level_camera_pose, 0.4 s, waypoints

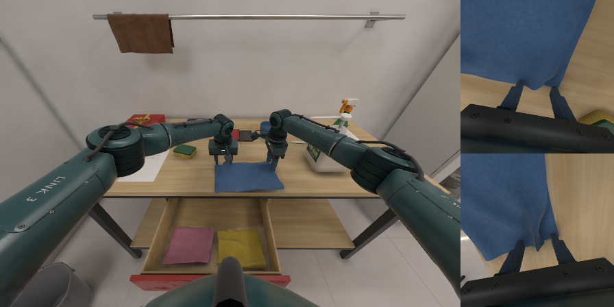R 175 444 495, 0 100 0, -5 0 100, 50. L -28 446 513, -1 97 23, -100 -1 -2, 50. Base. Head 0 38. Camera 1218, 0 62 79, 100 0 0
R544611374500600500495500600050 L493611378499597523400499498050 B500500500 E500500

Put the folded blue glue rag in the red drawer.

R544601374500600500487500599050 L493602378
